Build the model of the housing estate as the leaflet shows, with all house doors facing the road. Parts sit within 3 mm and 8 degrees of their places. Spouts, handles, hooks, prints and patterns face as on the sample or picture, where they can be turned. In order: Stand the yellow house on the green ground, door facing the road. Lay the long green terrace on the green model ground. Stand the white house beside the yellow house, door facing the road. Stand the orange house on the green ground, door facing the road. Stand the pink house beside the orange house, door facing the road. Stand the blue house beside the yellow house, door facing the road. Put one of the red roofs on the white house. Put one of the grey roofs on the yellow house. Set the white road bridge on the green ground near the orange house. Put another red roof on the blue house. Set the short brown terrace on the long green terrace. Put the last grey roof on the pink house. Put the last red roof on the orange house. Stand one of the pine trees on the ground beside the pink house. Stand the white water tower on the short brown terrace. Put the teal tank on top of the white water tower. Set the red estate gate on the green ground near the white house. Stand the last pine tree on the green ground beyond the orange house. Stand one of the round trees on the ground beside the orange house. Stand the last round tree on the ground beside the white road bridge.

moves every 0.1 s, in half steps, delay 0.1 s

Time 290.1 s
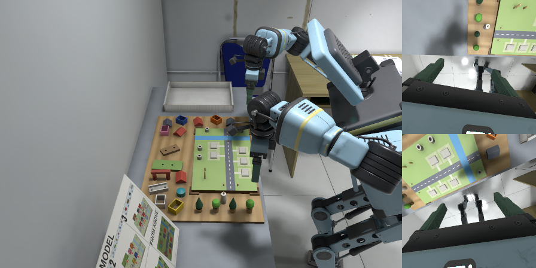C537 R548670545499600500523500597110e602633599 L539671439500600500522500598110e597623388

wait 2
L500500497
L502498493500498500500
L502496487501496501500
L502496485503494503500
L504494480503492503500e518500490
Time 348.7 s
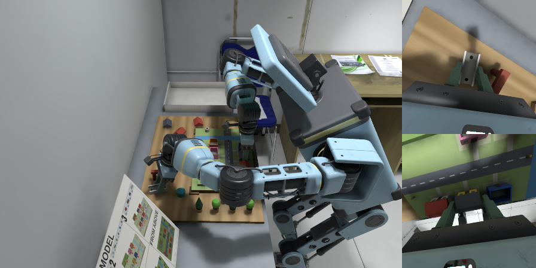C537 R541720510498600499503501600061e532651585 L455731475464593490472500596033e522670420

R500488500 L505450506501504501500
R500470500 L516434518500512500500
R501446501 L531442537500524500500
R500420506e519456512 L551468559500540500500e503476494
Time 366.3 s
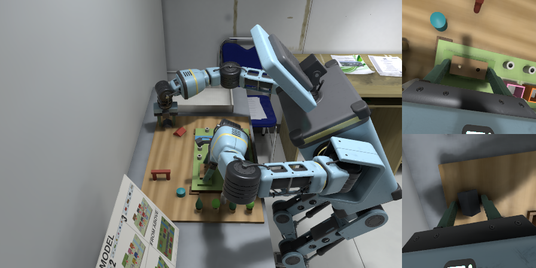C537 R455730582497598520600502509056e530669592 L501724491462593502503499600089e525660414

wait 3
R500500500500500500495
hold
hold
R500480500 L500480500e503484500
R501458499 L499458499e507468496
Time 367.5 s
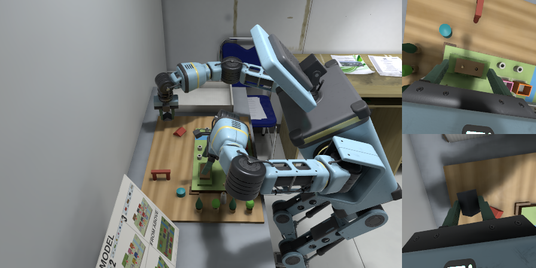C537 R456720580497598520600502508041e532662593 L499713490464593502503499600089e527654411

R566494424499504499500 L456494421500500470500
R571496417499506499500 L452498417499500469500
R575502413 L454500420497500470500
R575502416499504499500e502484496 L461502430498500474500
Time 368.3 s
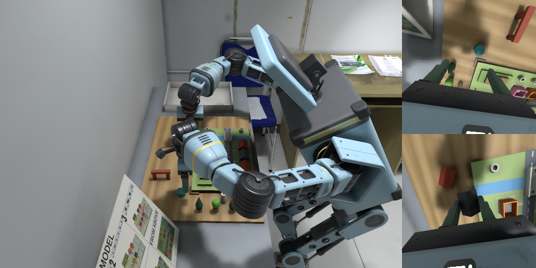C537 R485714547498598520600501502041e534655596 L484709462499600501502499600089e531658400

R574500414499504499500
R570500420499504499500
R558500434499504499500e491488460
R545502448500504500500
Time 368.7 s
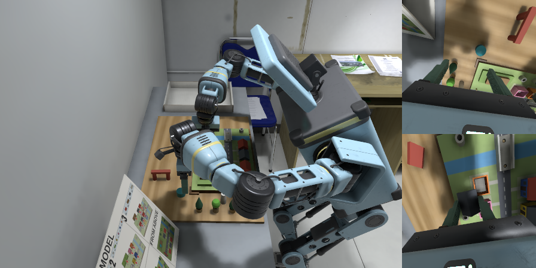C537 R503714526499598520600501499041e532653587 L483709460500600501502499600089e531658400

R525510472500502500500
R511516488
R503514497 L499500501
hold
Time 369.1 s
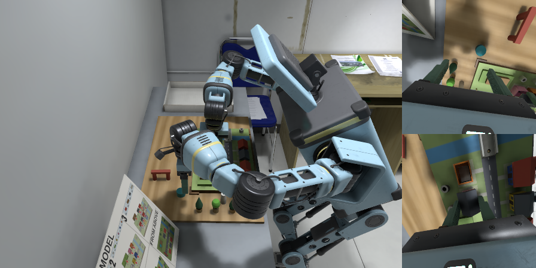C537 R510716519499598520600501497041e530652582 L483709460500600501502499600089e531658400

hold
hold
R499500499
R499504499
R501508499499500499500
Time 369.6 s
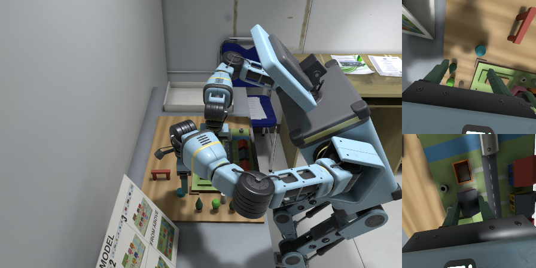C537 R510717519500598520600501497041e530653582 L483708461500600501502499600089e531658400

R501508499
R500508500
R500510500
R500510500
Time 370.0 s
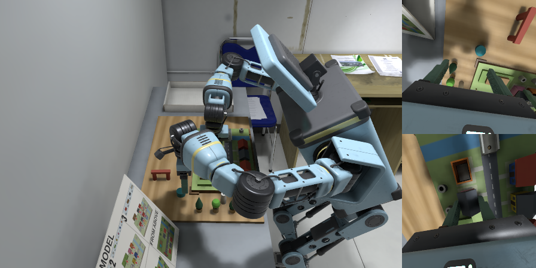C537 R510719519500598519600500497041e530654582 L483708461500600501502499600089e531658400

R500508500
R500506500
hold
hold
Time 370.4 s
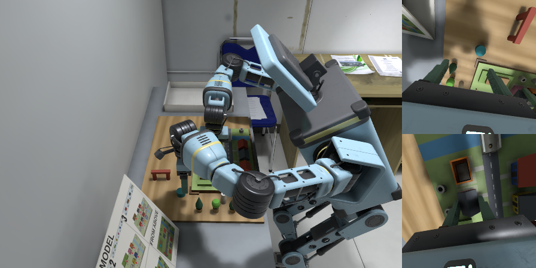C537 R510720519500598519600500497041e530655582 L483708461500600501502499600089e531658400

R500502500500500500510
hold
hold
hold
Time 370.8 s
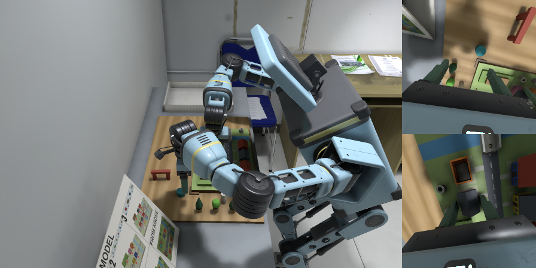C537 R510721519500598520600500497051e530655582 L483709461500600501502499600089e531658400

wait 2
R500490500
R500472500
R500458500
R500454500
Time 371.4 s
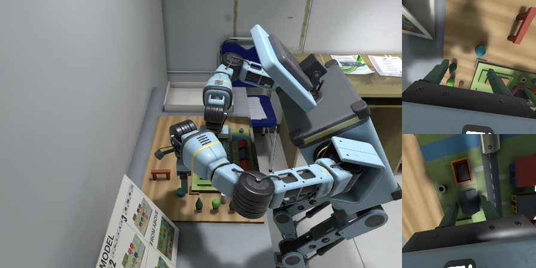C537 R510719519500598520600500497051e530654582 L483709461500600501502499600089e531658400

R495464507500502500505
R485484519497506500500
R465498539494512500500
R446502562493520501500
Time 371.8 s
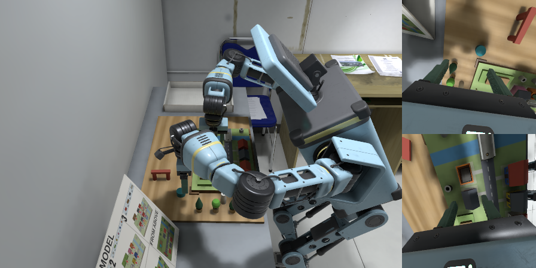C537 R509711520500598519600500495056e531651584 L483708460500600501502499600089e531658400

R432502580490526501500e520508560
R425500590489528502500
R420498594488530505500
R418502594488530505500
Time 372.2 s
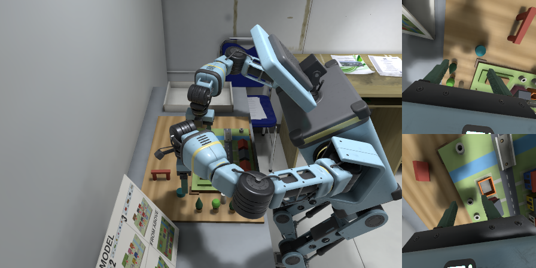C537 R495711537502599511597500478056e535653596 L483709461500600501502499600089e531658400

R420514591490528504500
R425532587490526504500
R440540571491522505500
R459538548496516504500
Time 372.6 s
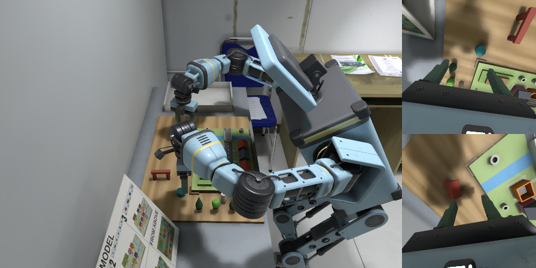C537 R477714557501600502590500457056e537659604 L483708461500600501502499600089e531658400

R476526524498508504500
R491512508
hold
R500500500500500500500
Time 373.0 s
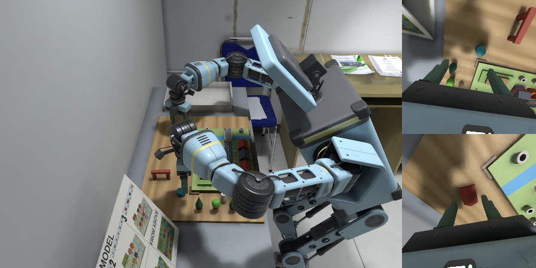C537 R471720564499600499587501450056e537662605 L483708461500600501502499600089e531658400

hold
hold
R500508497
R500520497
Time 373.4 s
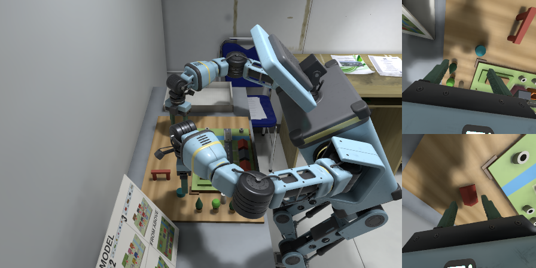C537 R471720564499600499587501450056e537663605 L483708461500600501502499600089e531658400

R500538500
R500548500
R500540500e500510500
R500526500
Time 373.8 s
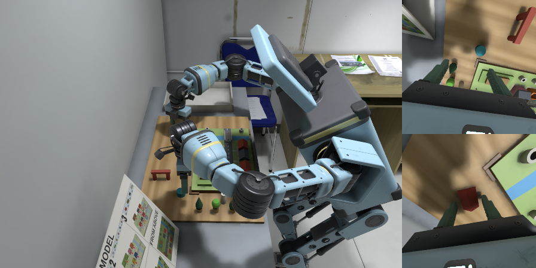C537 R471726564499600499587501450056e537666605 L483708461500600501502499600089e531658400

R500512500
hold
hold
R500498500500500500481
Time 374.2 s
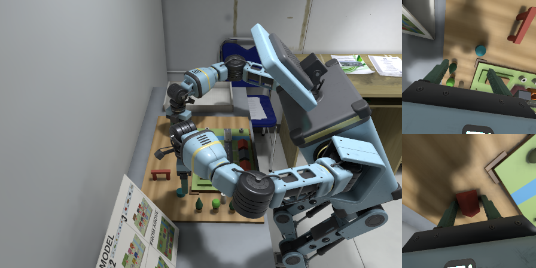C537 R471731564499600499587501450056e537667605 L483709461500600501502499600089e531658400

hold
hold
hold
hold
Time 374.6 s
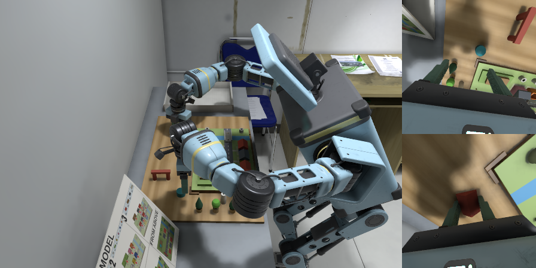C537 R471730564499600499587501450041e537667605 L483709461500600501502499600089e531658400

R500500500500500500495
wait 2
R499482501 L509502489500504500460
R501460499 L522504477499510501460
R510434491500496500500 L539504459499516501460
R525426480500490500500 L549506450497522500469
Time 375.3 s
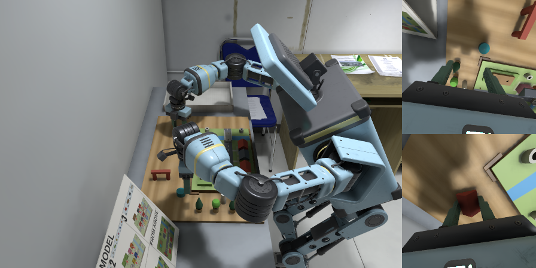C537 R471725563499600499587501450041e537665605 L486709457499600500508500600063e532658397

R550444463500482500500 L542506457499518499500e534502451
R572474448501474499500e515480516 L528504472500512500500e524498467
R585492439500470497500e513484515 L513500488
R591496431499468499500e511488512 L503500497
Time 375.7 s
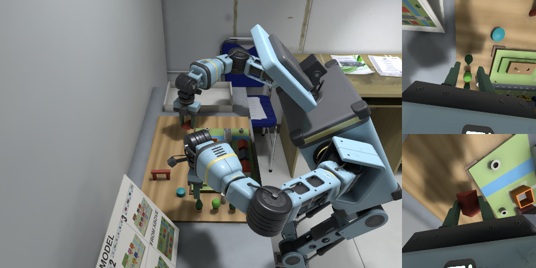C537 R484714554499600500594501465041e540659608 L494710449499600500519501598040e539659387

R594502431499466499500e504490502
R591500434500466500500e499494496
R579500442500472500500e495496491 L500498500
R557502456499480499500e495494491
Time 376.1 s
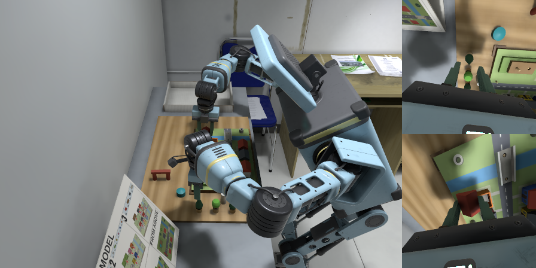C537 R504714540498600500599502489041e541657609 L494710449499600499519501598040e539659386

R534512475500488497500
R516518488499494499500
R504512496
R500504500500500500500
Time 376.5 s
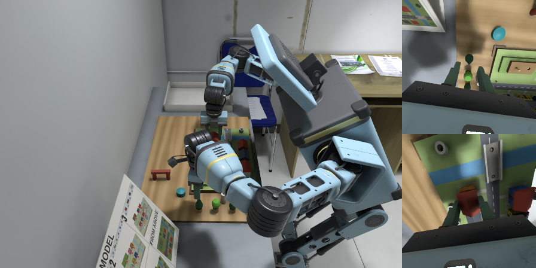C537 R510717535499600499600501497041e540656607 L494710449499600499519501598040e539658386

hold
R500500500
L500502500
R500504500 L500514500
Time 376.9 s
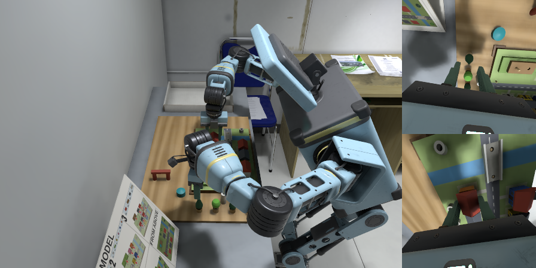C537 R510717535499600499600501497041e540657607 L494710449499600499519501598040e539658386

R501506499 L500532500500500497500
R501508499 L501560499502500496500
R500508500 L500576500503502497500
R500510500 L500566500503502497500
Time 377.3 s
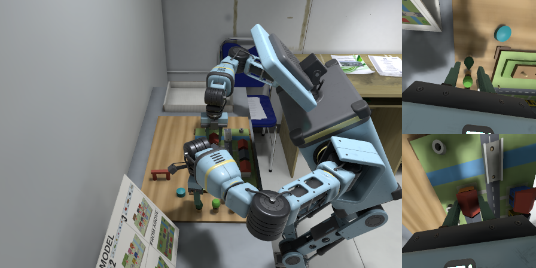C537 R510718535499600499600501497041e540657607 L495720449501600500519500598040e539662386

R500508500 L500542500503500497481
R500508500 L500520500
R500508500
hold
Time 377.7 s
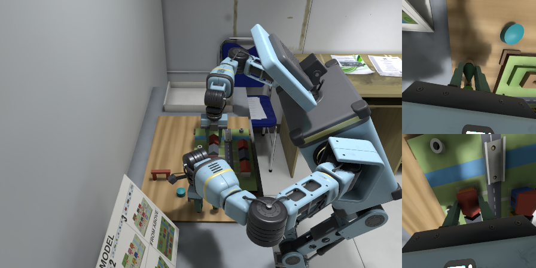C537 R510720535499600499600501497041e539658607 L495727449502600502520498598025e538667386

R500502500
L500500500500500500495
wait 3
R500500500500500500510e500502500 L500480500e500484503
Re500498500 L501460501e497474503
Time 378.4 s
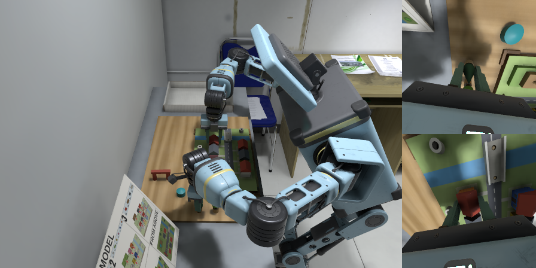C537 R510721535499600499600501497041e539659607 L495727449502600502520498598025e538667386

L501444504
R500496500 L501440510
R500482500 L500458533
R500460500 L499484558
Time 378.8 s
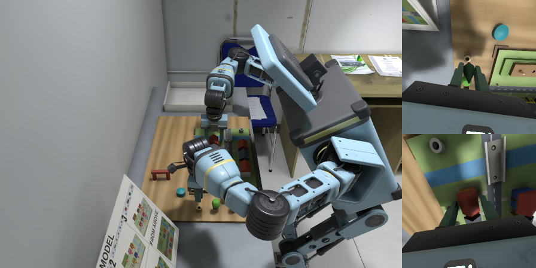C537 R510720535499600499600501497051e539658607 L495715451502600502520498598025e539662386

R500432503 L499498585499500501500e463488560
R502412509 L501500605e456486580
R510414526 L500500613e459490586
R517430549 L500502616500500503500
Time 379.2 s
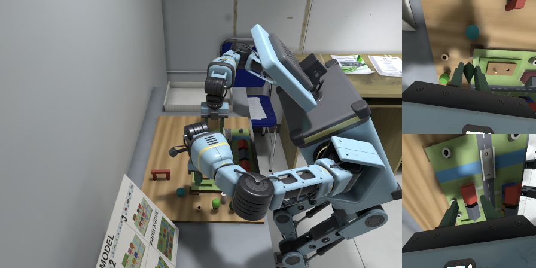C537 R511707535499600499600501497051e541652607 L494714467502600501520499598025e531659399

R528460572 L500500616
R533486587 L500500616
R531498588 L500500613e482494602
R529500579 L500500610
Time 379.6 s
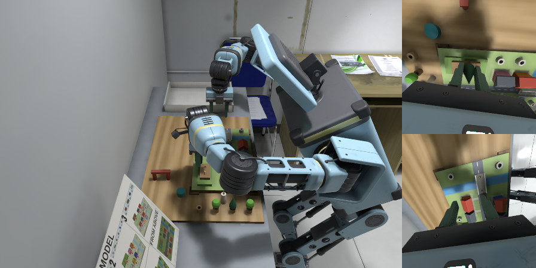C537 R516697550499600499600501497051e552650619 L495715493501600501520499598025e523659421

R521502556 L500500589500500503500
R514502533 L501504567
R505500514 L500510538
L499516517
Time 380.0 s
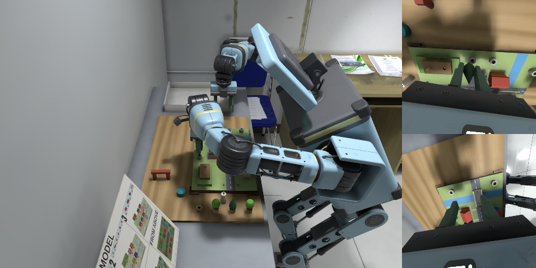C537 R521697564499600499600501497051e562654629 L495715514500600500520500598025e522659441

L498512504
hold
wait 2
L500502500
L500506500
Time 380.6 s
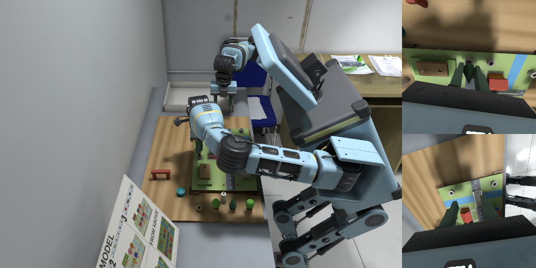C537 R521697564499600499600501497051e562654629 L495717515500600501520499598025e522660443

L500510500
L500510500
L500510500
L500512500
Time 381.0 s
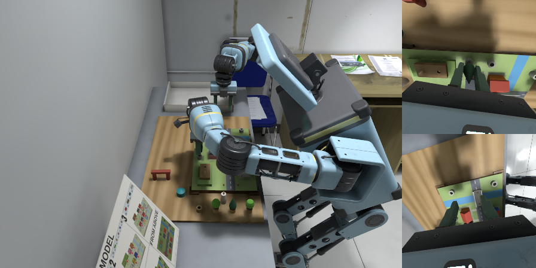C537 R521697564499600499600501497051e562654629 L495719515500600501520499598025e522661443

L500512500
L497512500
R500500500 L497512500
L499514501
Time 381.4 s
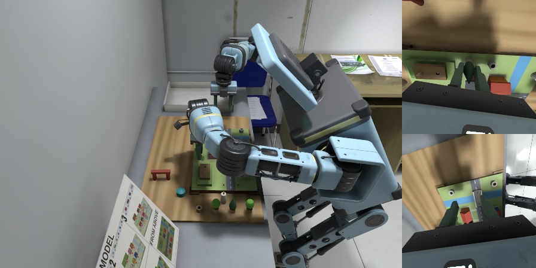C537 R521697564499600499600501497051e562654629 L495721515500600501520499598025e522662443

L499514501
L499514499
L499508499
L499502499
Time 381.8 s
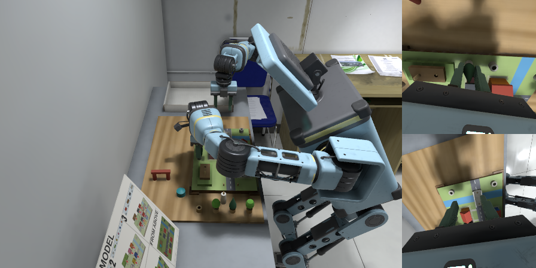C537 R521697564499600499600501497051e562654629 L495723516500600501520499598025e522664443

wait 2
L499500501500500500510
hold
L500500500
hold
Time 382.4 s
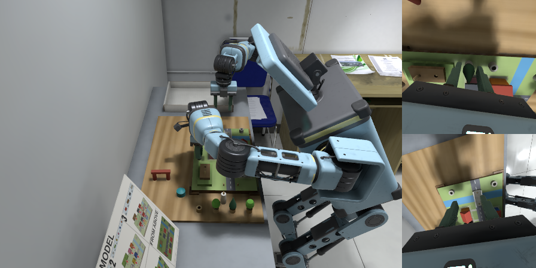C537 R521697564499600499600501497051e562654629 L495723516500600501520499598035e522664443

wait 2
L500492500
L500474500e501482501
Re501494499 L500448500e508466500
L500420500e508454503
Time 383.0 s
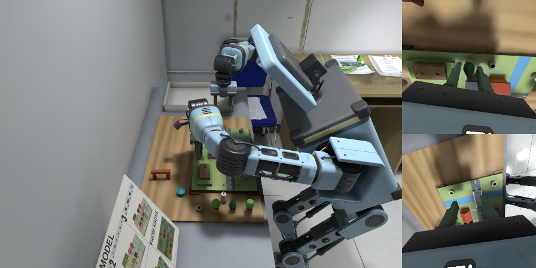C537 R521697564499600499600501497051e562654629 L495719515500600501520499598035e522662443

L500414500
L501438501
L500466500
L500486500
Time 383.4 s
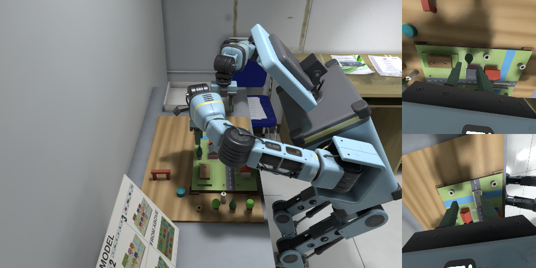C537 R521697564499600499600501497051e562653629 L494704516500600501520499598035e523654444

hold
hold
hold
B500502500
B500507500
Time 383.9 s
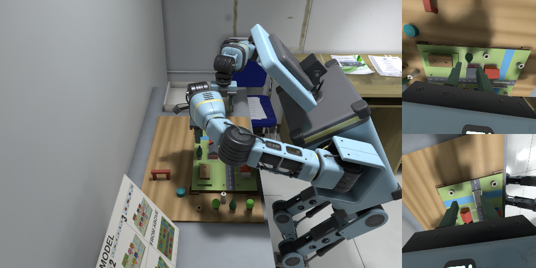C537 R521697564499600499600501497051e562653629 L494703516500600501520499598035e524653444

B499515500
B499523501
B499528501
B499531501
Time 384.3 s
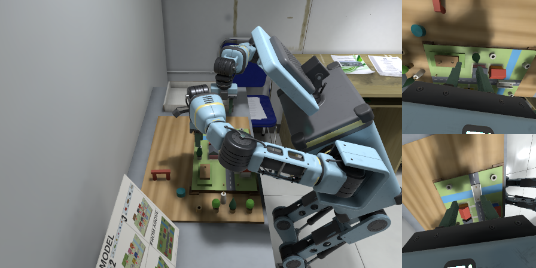C537 R521697556499600499600501497051e562653623 L495703508500600501520499598035e524653438

B499531500
B499529500
B499525501
B499519501
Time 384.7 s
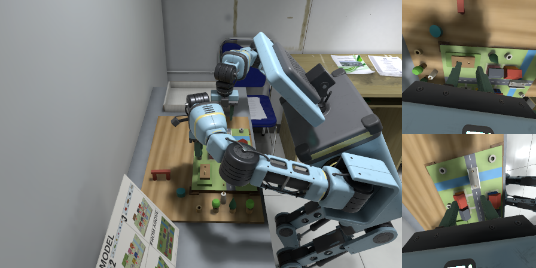C537 R521697542499600499600501497051e562653610 L494703494500600501519499598035e524653424

B499512500
hold
hold
hold
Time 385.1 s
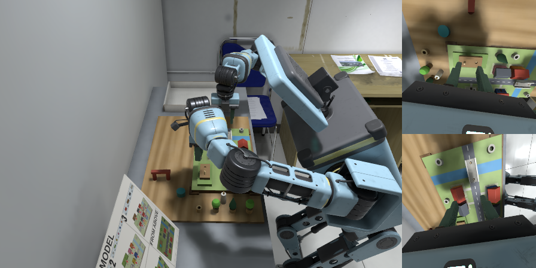C537 R521697538499600500600501497051e562653603 L495703489500600501519499598035e524653418

hold
hold
hold
hold
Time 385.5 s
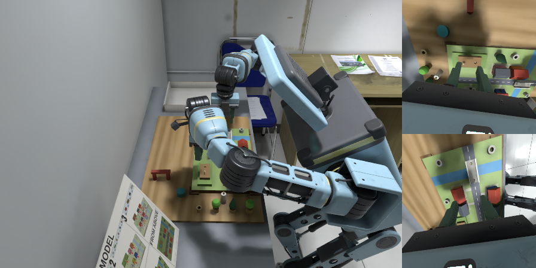C537 R521697538499600499600501497051e562653604 L495703490500600501519499598035e524653419

L501500499
L508504490500496500500
L517508477500492500500
L532516455500486500500
L544522436500480500500
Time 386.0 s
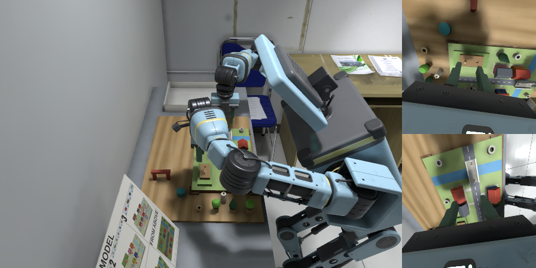C537 R521697538499600499600501497051e562653604 L496704488500600501517499599035e524653415

L555528421500474500500
L561534415500472500500e513504402
L561532418500474497500e519500410
L553526428500476497500e519504423
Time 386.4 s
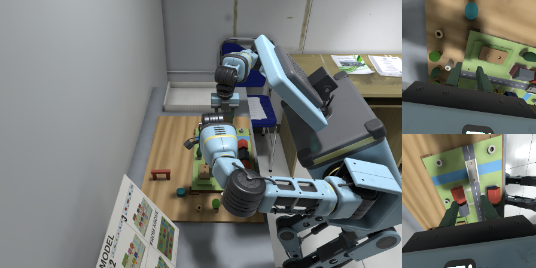C537 R521697538499600499600501497051e562653604 L508710472499600501499499600035e525654396

L537518448499482499500
L523512469499490499500
L511506488
L503500497
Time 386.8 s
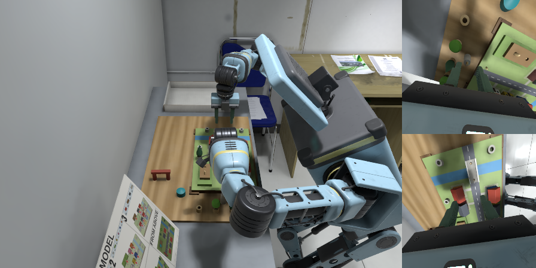C537 R521697538499600499600501497051e562653604 L517714460500600501485499599035e528655383

hold
hold
L500514500
L500534500
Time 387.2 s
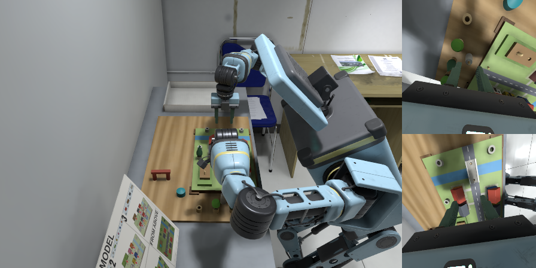C537 R521697538499600499600501497051e562653604 L517714459500600501485499599035e528655383

L499560499
L499574499
L500564500
L500544500
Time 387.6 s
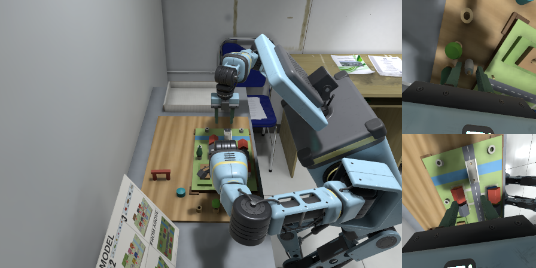C537 R521697538499600499600501497051e562653604 L517726459501600501485499599035e527662383

L500522500501500501500
L500506500
hold
L500500500500500500482
